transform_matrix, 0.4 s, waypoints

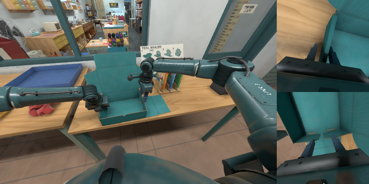R 512 -127 93, 2 8 -100, 100 6 2, 57. L 514 130 32, 35 0 -94, 3 -100 1, 36. Base. Head -11 41. Camera 109 -16 492, 74 -15 -66, -20 -98 0
right matrix: -0.061 0.998 0.019 0.512 0.995 0.060 0.079 -0.127 0.078 0.024 -0.997 0.093; gripper: 0.057
left matrix: 0.937 0.027 0.349 0.514 0.028 -1.000 0.001 0.130 0.349 0.009 -0.937 0.032; gripper: 0.036
base: 0.000 0.000 0.000
head: -0.199 0.719

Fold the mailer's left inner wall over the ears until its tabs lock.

right matrix: -0.059 0.998 0.001 0.513 0.996 0.059 0.073 -0.129 0.073 0.005 -0.997 0.077; gripper: 0.058
left matrix: 0.933 0.027 0.358 0.516 -0.014 -0.994 0.112 0.129 0.358 -0.109 -0.927 0.030; gripper: 0.030
head: -0.198 0.719
